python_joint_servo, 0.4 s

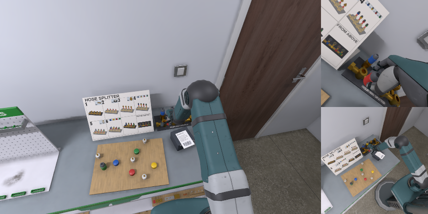R joints -8 57 99 -18 0, 665 102 107, 8 1 -100, 99 14 9, 21, tips 16 30 124, 24 67 125, 7 66 125. Torso joints 835. Base. Camera 20 171 928, 69 -1 -73, -2 -100 0
arm.servo_j([-0.142, 0.989, 1.734, -0.314, 0.005])
arm.gripper.move(0.021)
arm.move_thumb(0.016, 0.030, 0.124)
arm.move_index(0.024, 0.067, 0.125)
arm.move_middle(0.007, 0.066, 0.125)
torso.move(0.835)
base.move(0.000, 0.000, 0.000)

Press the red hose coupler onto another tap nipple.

arm.servo_j([-0.037, 1.053, 1.470, -0.117, -0.001])
arm.gripper.move(0.007)
arm.move_thumb(0.020, 0.069, 0.104)
arm.move_index(0.021, 0.047, 0.118)
arm.move_middle(0.006, 0.045, 0.116)
